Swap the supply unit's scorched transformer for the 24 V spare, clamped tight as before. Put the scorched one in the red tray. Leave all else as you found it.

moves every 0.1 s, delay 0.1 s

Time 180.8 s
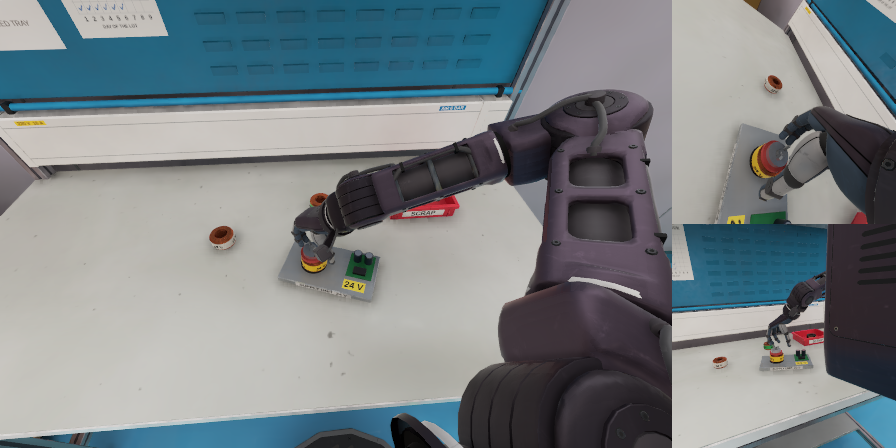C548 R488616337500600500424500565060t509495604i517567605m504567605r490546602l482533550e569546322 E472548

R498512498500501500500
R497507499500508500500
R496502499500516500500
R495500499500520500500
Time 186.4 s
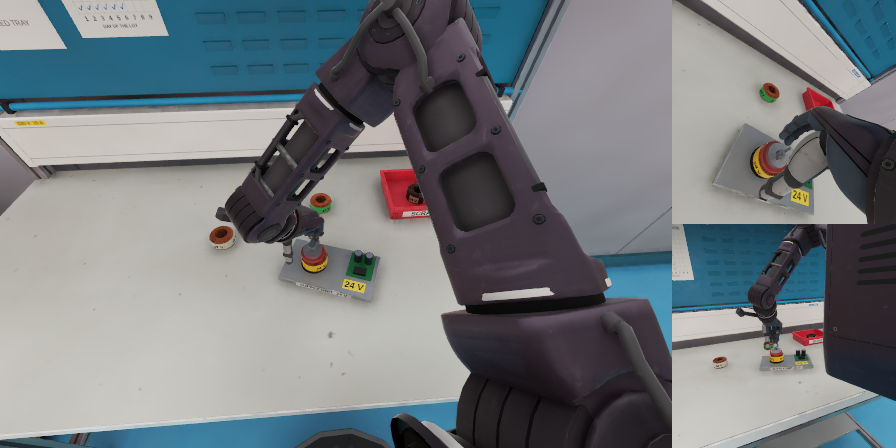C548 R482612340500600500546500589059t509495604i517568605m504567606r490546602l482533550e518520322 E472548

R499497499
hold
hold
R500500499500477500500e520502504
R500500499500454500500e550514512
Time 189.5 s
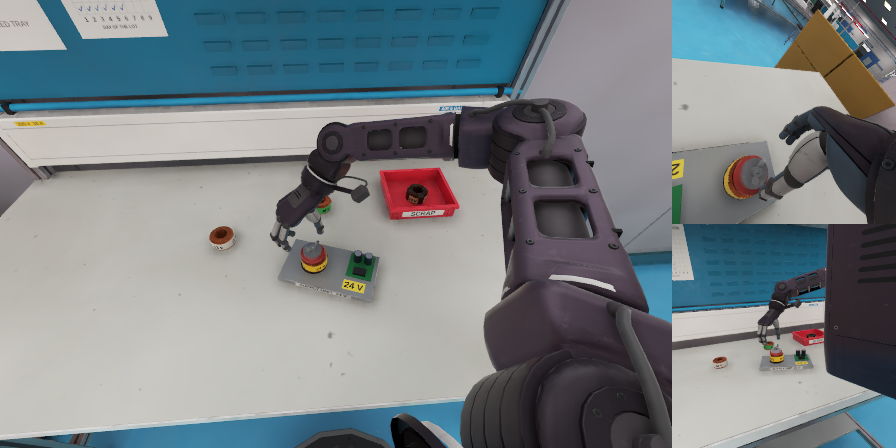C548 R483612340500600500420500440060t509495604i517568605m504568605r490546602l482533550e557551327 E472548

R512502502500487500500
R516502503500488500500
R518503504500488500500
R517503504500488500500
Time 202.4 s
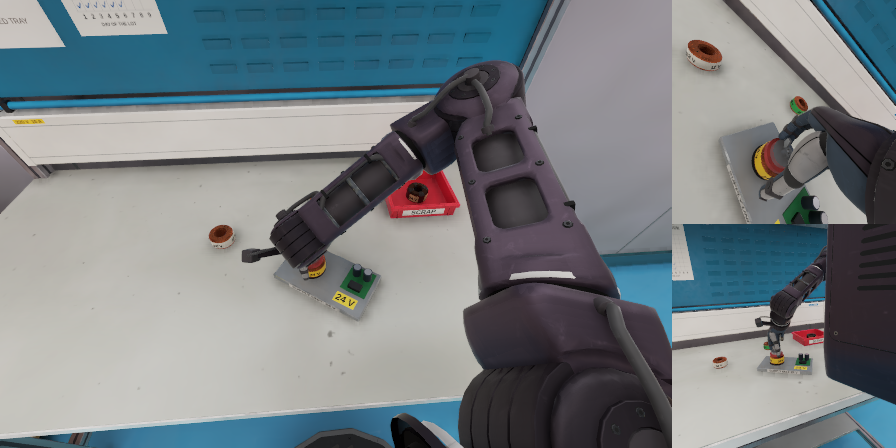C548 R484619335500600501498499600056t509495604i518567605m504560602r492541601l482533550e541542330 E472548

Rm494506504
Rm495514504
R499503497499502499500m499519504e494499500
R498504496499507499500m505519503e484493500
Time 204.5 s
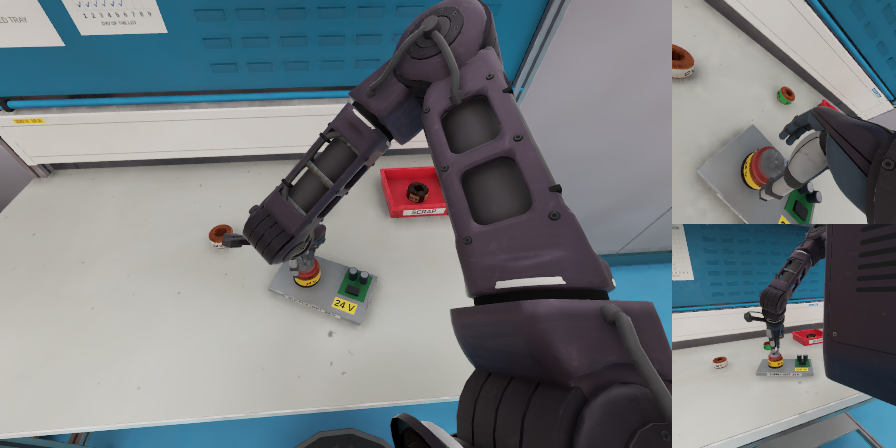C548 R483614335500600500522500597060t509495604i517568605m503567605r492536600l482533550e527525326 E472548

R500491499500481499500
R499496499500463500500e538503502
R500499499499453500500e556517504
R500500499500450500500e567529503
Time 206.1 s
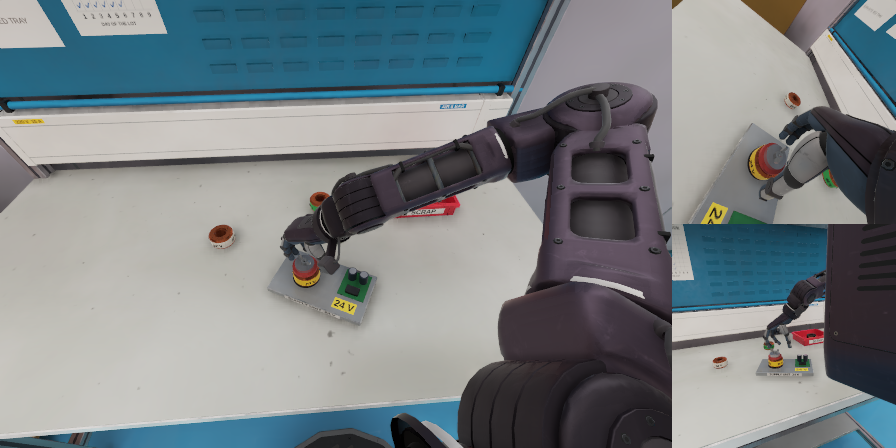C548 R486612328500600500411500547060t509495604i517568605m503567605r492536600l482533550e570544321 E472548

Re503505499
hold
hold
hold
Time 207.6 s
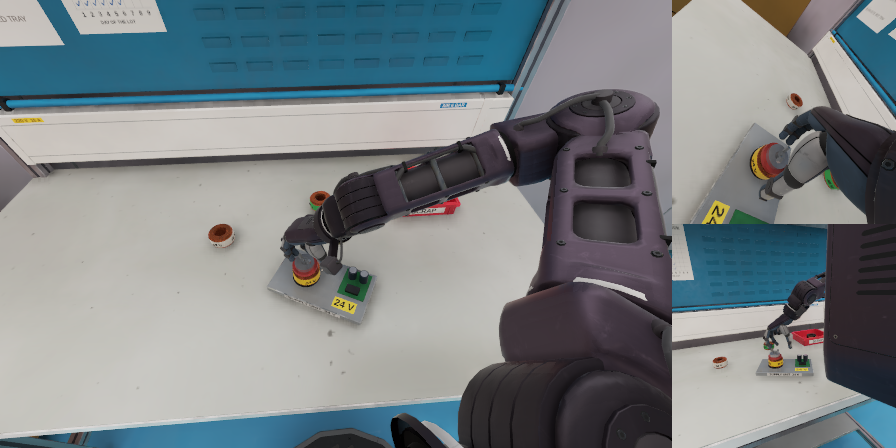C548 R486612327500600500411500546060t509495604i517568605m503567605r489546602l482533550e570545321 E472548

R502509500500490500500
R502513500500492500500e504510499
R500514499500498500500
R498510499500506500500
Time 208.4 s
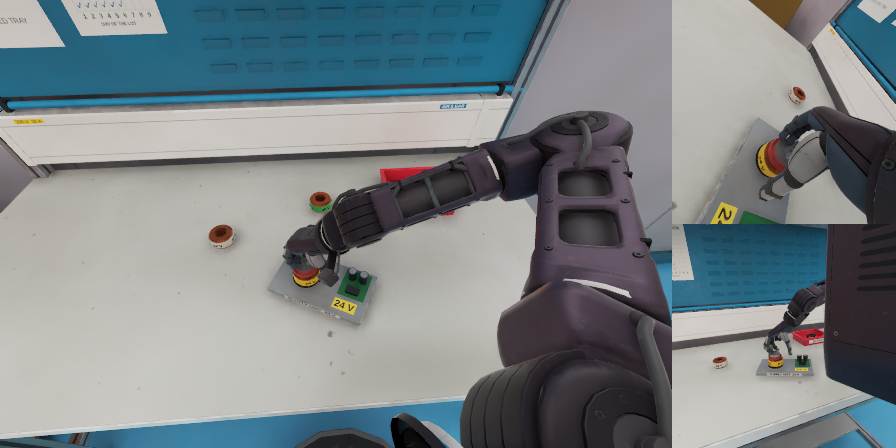C548 R485618327500600500417500555060t509495604i517568605m503567605r489546602l482533550e568552323 E472548

R496502499500517500500r501501501
R496502499500517500500
R496503499500516500500m500501501
R497502499500510500500m499502501r501501501
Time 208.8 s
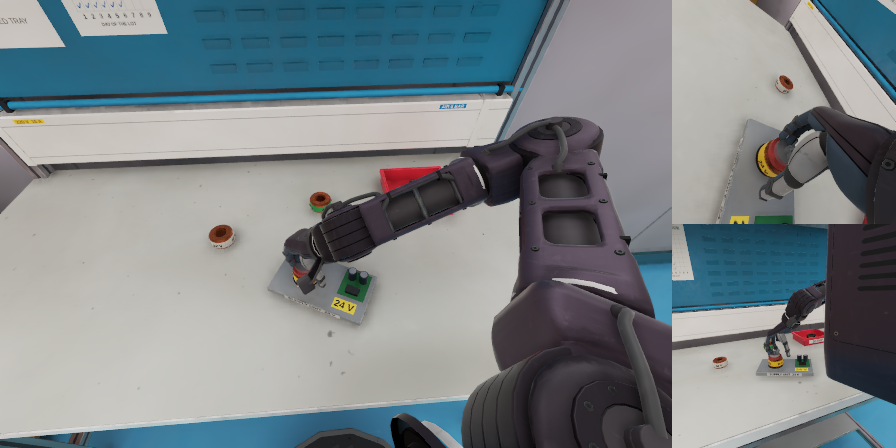C548 R484619327500600501432499573059t509495604i517568605m504567605r490546602l482533550e564555325 E472548

Rm498503502r500502501
Rm496504502r500502501
Rm494504502
Rm493504501
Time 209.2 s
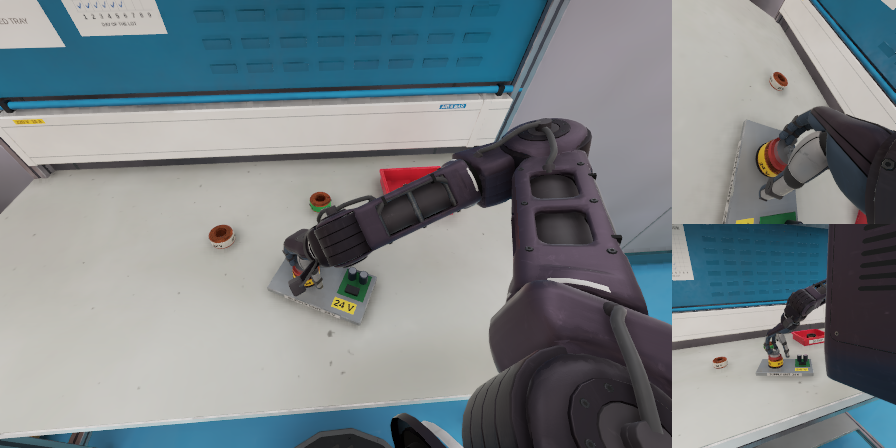C548 R484619327500600501434499575060t509495604i517568605m504567606r489547603l482533550e563555326 E472548

R499503500m492504501r501501500
Rm492504500r501500499
R499503500499503499500r502500498
R498504501499508499500m494502500r502499498
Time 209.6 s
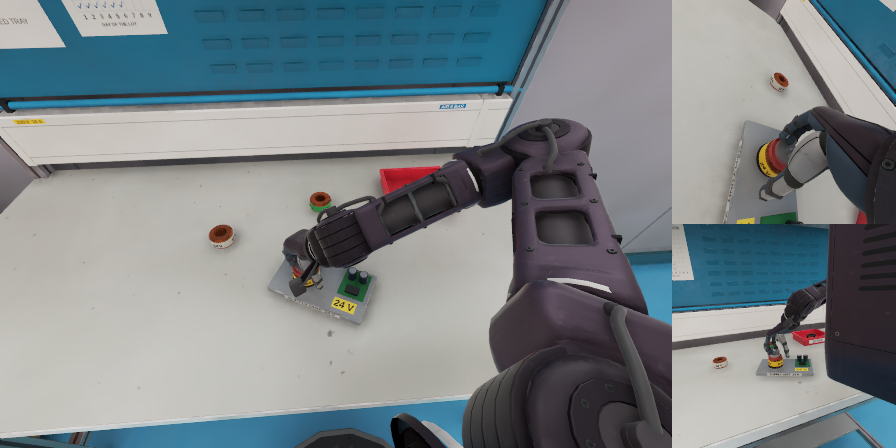C548 R484619327500600501434499575060t509495604i517568605m503569605r489547602l482533550e563556326 E472548

R498504501499511499500r503497498
R497504501499513500500m495500500r503496499e487500505
R497504501499513500500m494500501r503494499e487500505
R497505501499513499500m493499501r503492499e485502505
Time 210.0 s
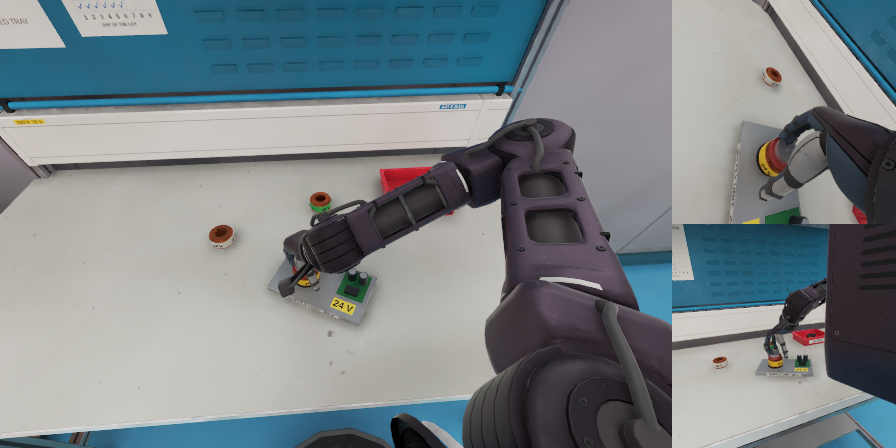C548 R483619327499600501446498584060t509495604i517568605m505568605r489547602l482533550e558556327 E472548

R498505500499511499500m493499502r503491499e487502504
Re492501502
Rm493502502r501496499
Rm492506502r500500499
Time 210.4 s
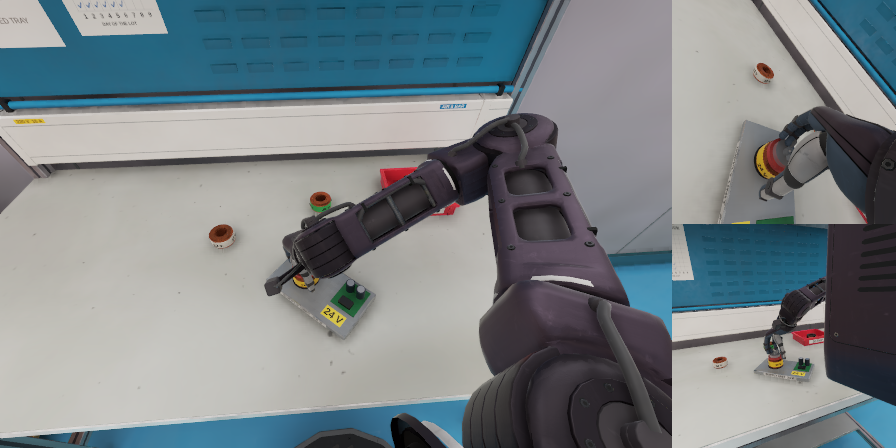C548 R482618328499600502453498588058t509495604i517568605m502564605r492541602l482533550e555555328 E472548

R501505500498502499500m494510502r497506499
Rm496513501r496508500
Rm498516501r495508499
R502505502499500499500m501516501r494510501
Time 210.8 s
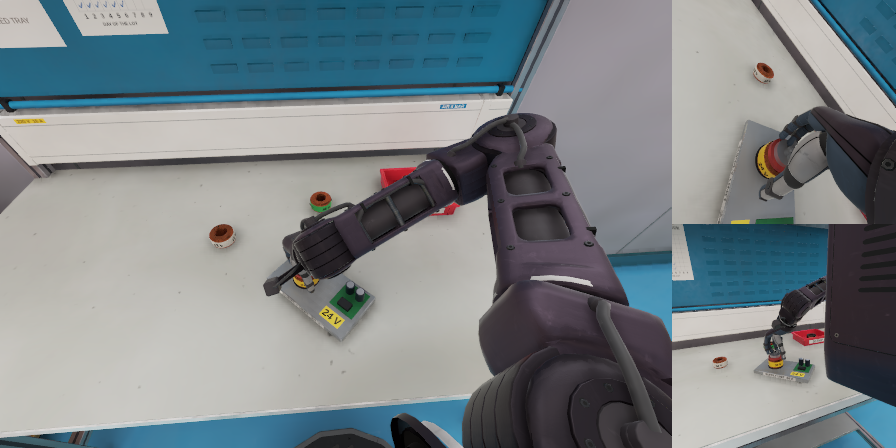C548 R483619328500600501454499589061t509495604i517568605m500569605r488547601l482533550e555556329 E472548

R502504502499496499500m505513502r497509502
R501502500498491499500m508507502r502501502
R501499500498487499500m508500503r504495501
R502496500499485499500m505492502r504492500
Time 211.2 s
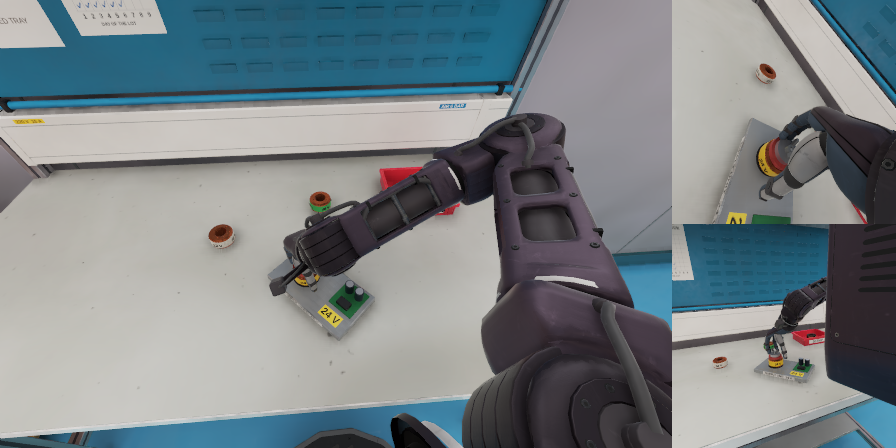C548 R483618327500600501446499584065t509495604i517568605m508578607r487552603l482533550e558555327 E472548

R501491498499487500500m502492501r505489499
R501487498500491500500r504489498
R500485500500495500500r501496499e509486497
R499484502500497500500r499501499
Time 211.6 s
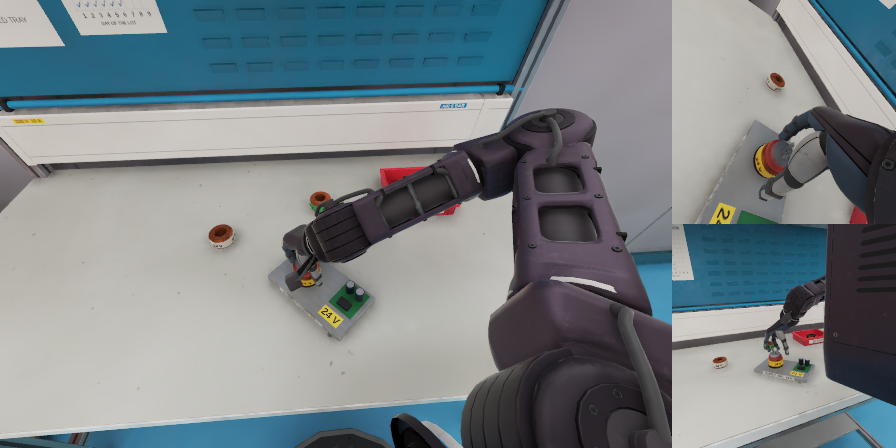C548 R484614327500600500435500576061t509495604i518566605m509572608r492541601l482533550e563551325 E472548

R497487505r498505500
R496492508r499504501
R496496507
R498498504
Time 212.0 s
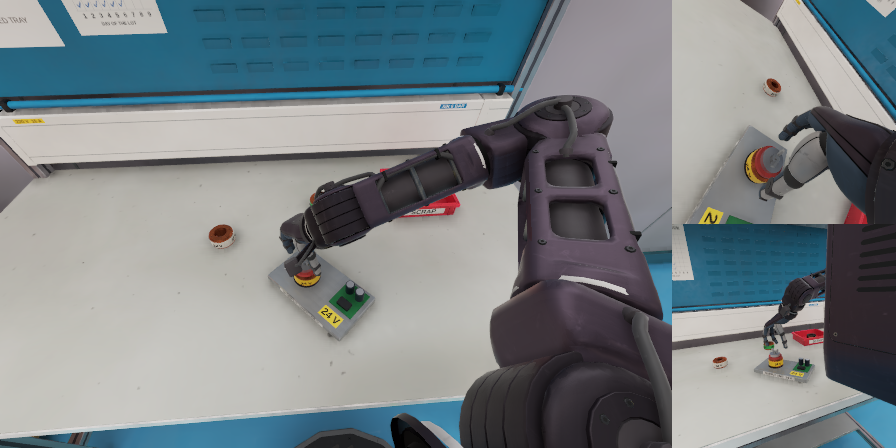C548 R483610330500600500434500575061t509495604i518566605m509572608r490545602l482533550e563548325 E472548

R499499501
hold
R499500499
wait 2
Ri500503500
Rt501498500i500508501m500501500r499503501l501500501
Rt502496499i500513501m499507499r499514503l501498512
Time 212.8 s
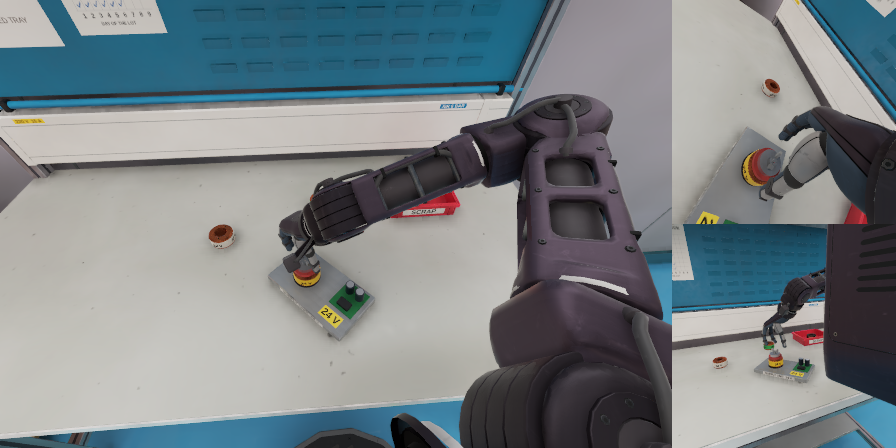C548 R483610330500600500434500575063t509495604i518567606m509573608r490546603l482533550e563548325 E472548

Rt503495499i500520499m496513498r499525503l499509532
Ri500517497m497514497r500533500l495536539
Ri500511498m498510498r501531497l493555523
Rm497505499l495546504
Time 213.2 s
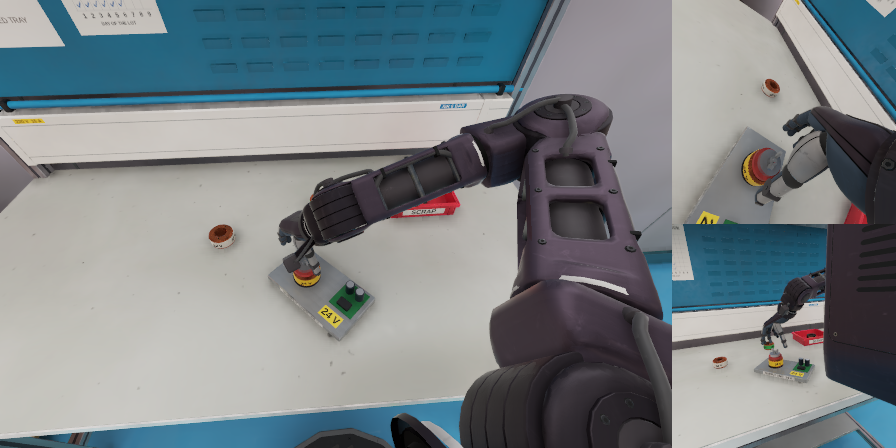C548 R483610330500600500434500575081t512490603i518588604m506588605r489580605l478563592e563548325 E472548

Rl498524494
Rm498501500r500503499l500508496
hold
Rr500501500
hold
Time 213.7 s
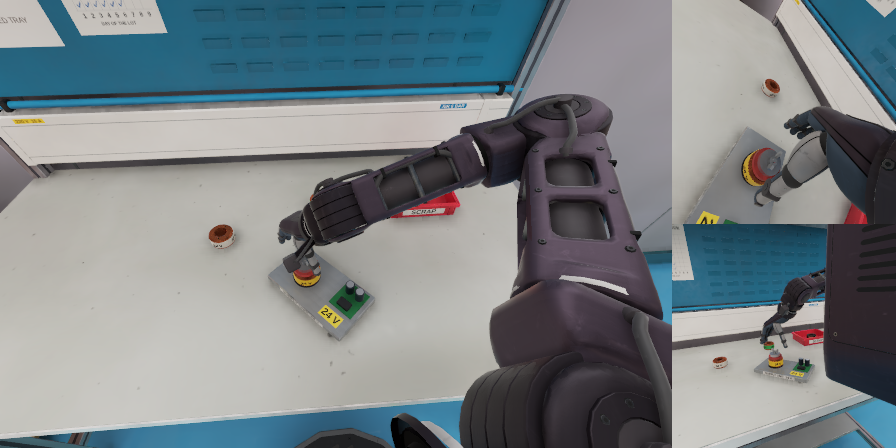C548 R483610330500600500434500575081t512490603i518589604m503590605r490590602l476588586e563548325 E472548

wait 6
R501510502
R502520504
R502528504
R501530502
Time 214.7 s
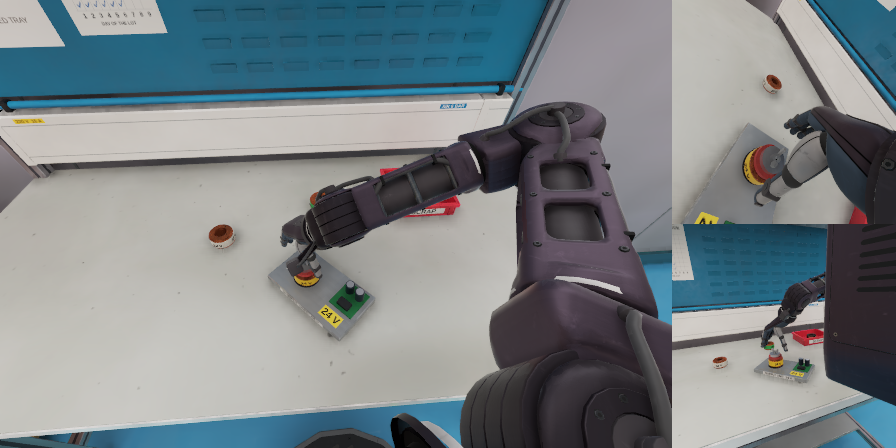C548 R484617332500600500434500575081t512490603i518589604m503590605r490590602l476588586e563552325 E472548

R500529500
R499526499
R499516499
hold
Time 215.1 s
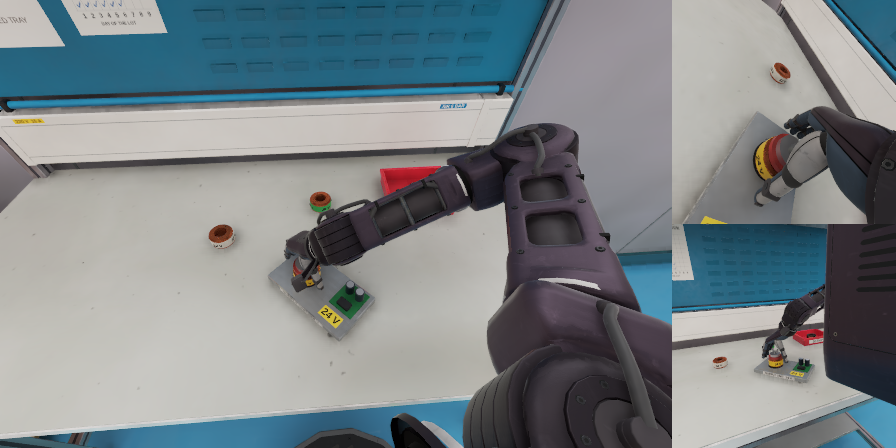C548 R484627332500600500434500575081t512490603i518589604m503590605r490590602l476588586e562558326 E472548

hold
hold
Rt500509501i499493501m500495500r500495500l500497502
Ri499492501
Rt500508501i500493501m500495500l500497502
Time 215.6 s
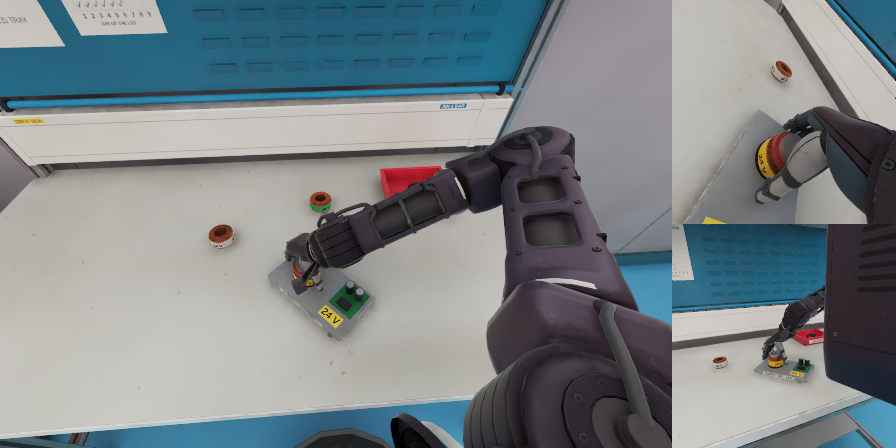C548 R484627332500600500434500575076t512496604i517583605m503586605r490586602l476586587e562558326 E472548

Rt500506500i500495500m500495500r500496500l500496502
Rt500505500i500495500m500495500r500496500
Rt500505500m500495500r500496500l500497502
Rt500506500i500495500m500495500r500496500
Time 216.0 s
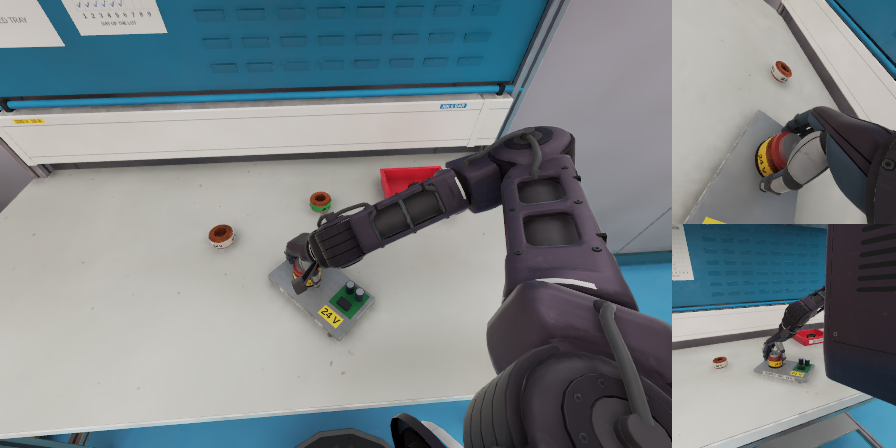C548 R484627332500600500434500575063t513503604i517577605m503580605r490582602l476582589e562558326 E472548

Rt500506500i500495500m500495500r500496500l500497501
Rt500505500i500495500m500495500r500496500l500495502
Rt500499500i500495500m500495500r500496500l500494502
Rt500499500i500495500m500495500r500496500l500495501
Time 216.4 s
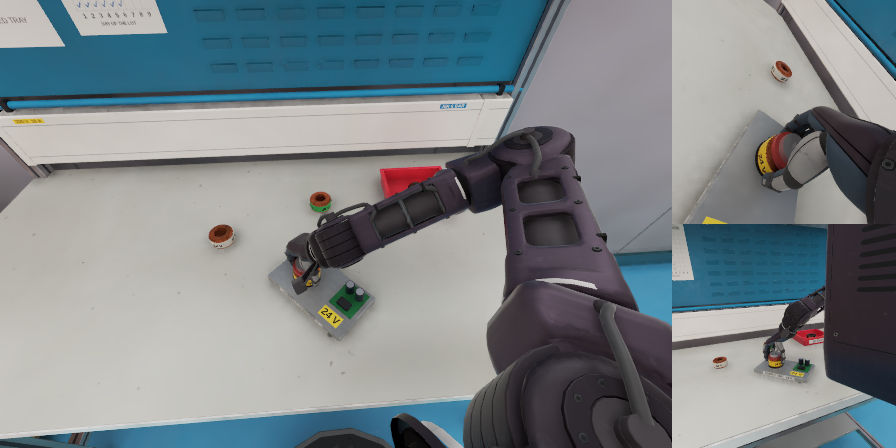C548 R484627332500600500434500575054t513506604i517571605m504574605r490577602l477575592e562558326 E472548

Ri500495500m500495500r500496500l500496500
Ri500501500m500495500r500496500l500499499
Ri500501500m500495500r500495500l500501499
Rt500507500i500497500m500499500r500491500l499498498
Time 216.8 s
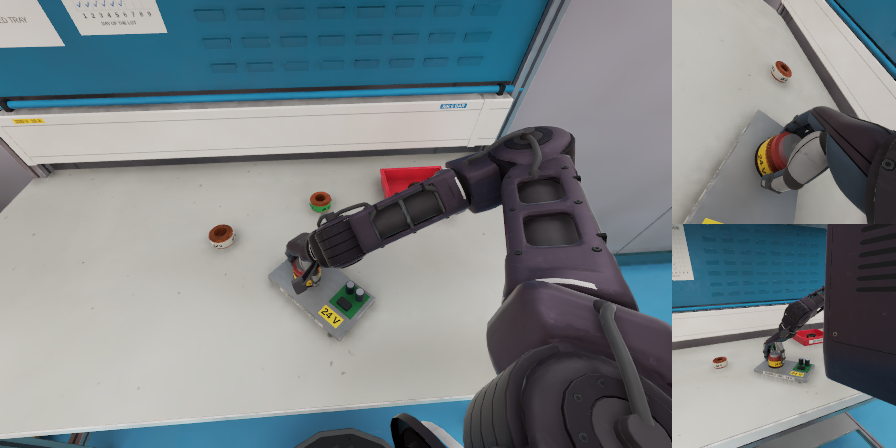C548 R484627332500600500434500575053t513505604i518570605m504570605r490572602l478568593e562558326 E472548

Rt501520498i500489499m500496499
Rt502532494i500483497m500492498
Rt502533493i500482497m500490498
Rt502534492i499480497m500487498r500495499l500498500
Rl500497500
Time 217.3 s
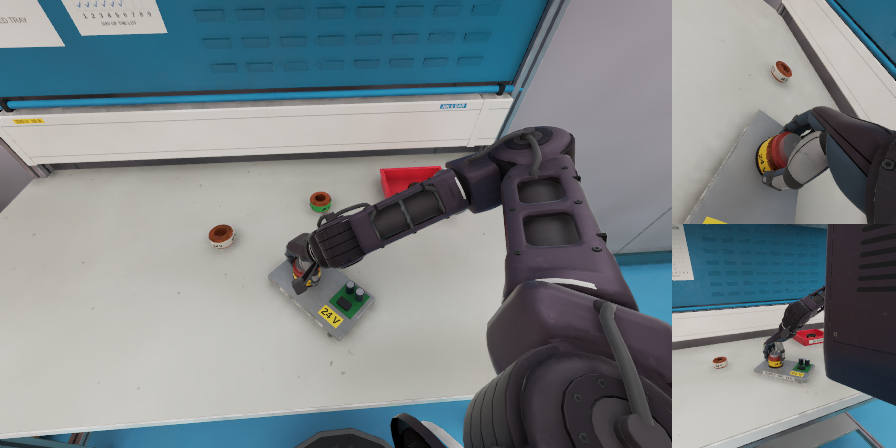C548 R484627332500600500434500575047t513508604i518567606m503570605r489565602l477565592e562558326 E472548

hold
Ri499481496
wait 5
R500499505500496500500e503495499
R500499510500491500500e504493498
R499499514500489500500t499535491e504490499
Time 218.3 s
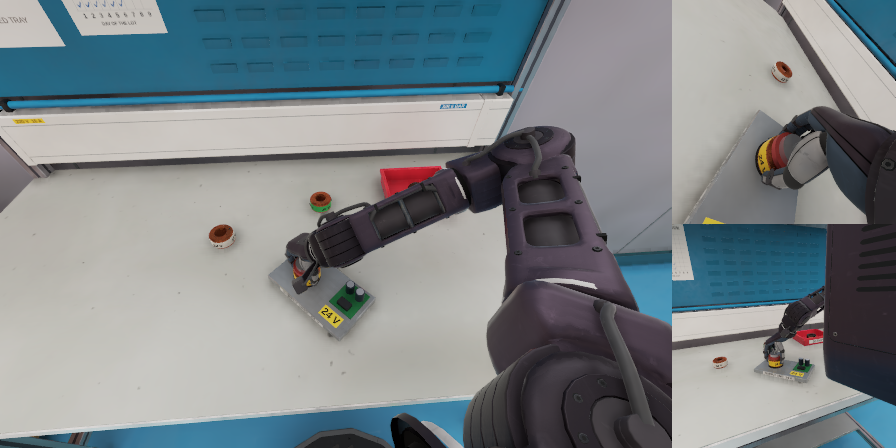C548 R484628333500600500431500573047t515508605i518567605m503568606r489564602l477564591e562558326 E472548

R498500515500488500500
R498499515501488500500
R498500514501488500500t495535491r501497500
R498500514500488500500
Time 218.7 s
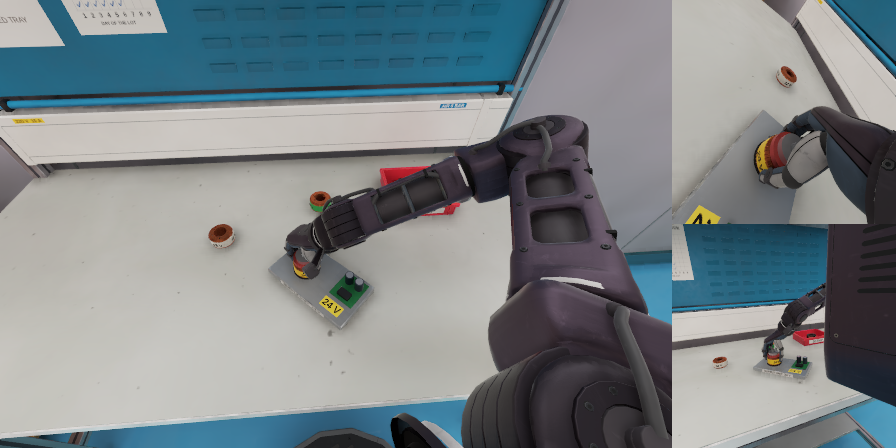C548 R483627339500600500421500561047t517508605i518567605m503568605r489563602l477564591e563554325 E472548

R499500514500488500500
R499500515501488500500t493535491m501491498
R498499513501488500500e500497500
R498499509t492535490r500497499
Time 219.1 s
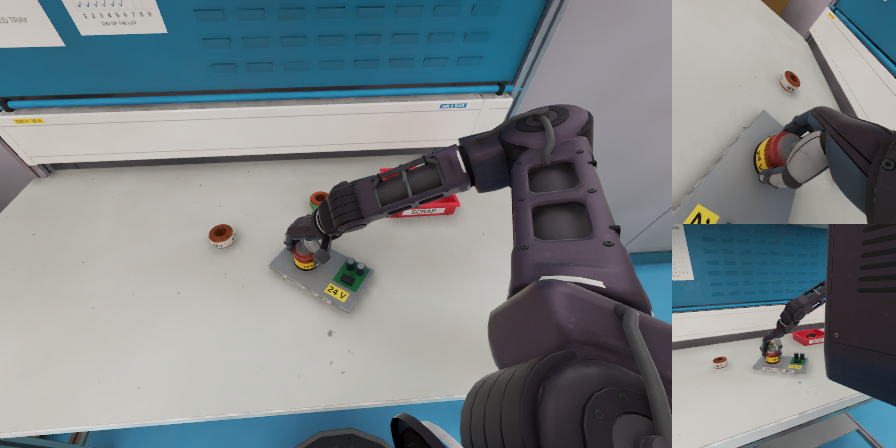C548 R483627344501600500412501548047t517508605i518567605m503568605r490562602l477563591e562551326 E472548

hold
R499499502
Rt491535490m502490497
hold
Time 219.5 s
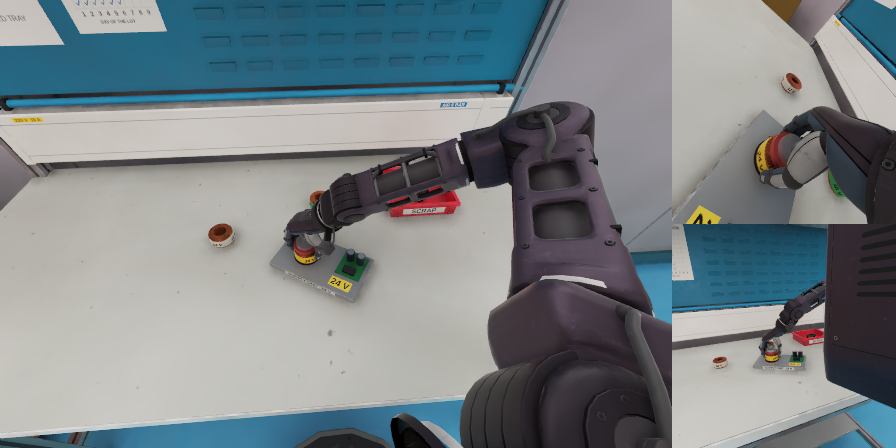C548 R483626345501600500411500545047t516508604i518567605m503568605r489562602l477564591e562551326 E472548

hold
hold
hold
hold
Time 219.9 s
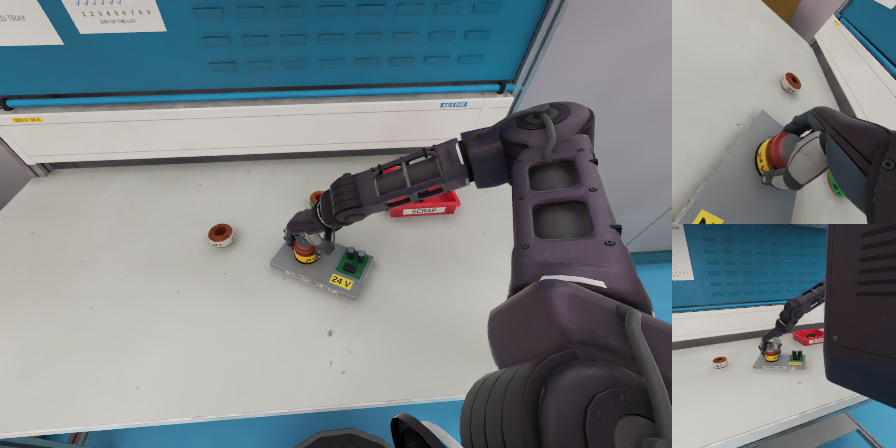C548 R483626346500600500411500545047t514508604i518567605m504569605r489563602l477563591e562551326 E472548

Rt496528494i499485497m501491498r501497500
Rt497511499i500494499m500497499r500499500
Rt500499500i500501500m500501500r500501500l500501500
Rt500497500i500503500m500503500r500503500l500503500
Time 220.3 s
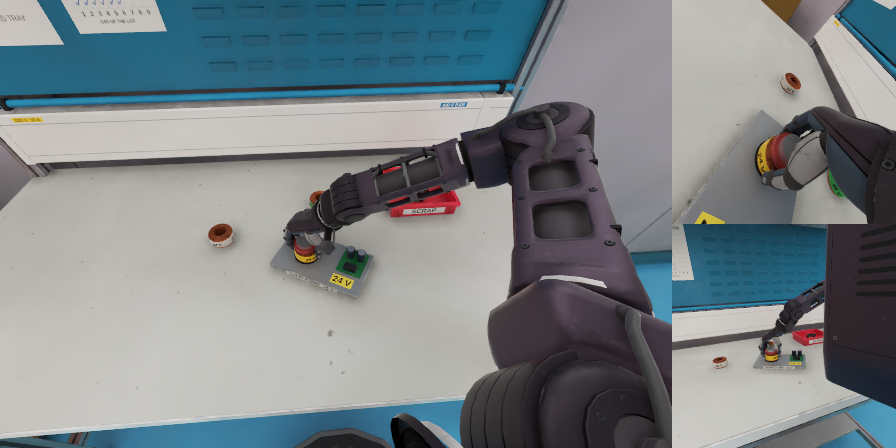C548 R483626346500600500411500545050t514506604i518568605m503569605r489564602l477564591e562551325 E472548

R499499499500499500500t500496499i500505500m500505500r500505500l500506500
Rt499487499i500515500m500515500r500517500l500517498
Rt499482498i500517500m500518500r500523500l500520495
Rt499487499
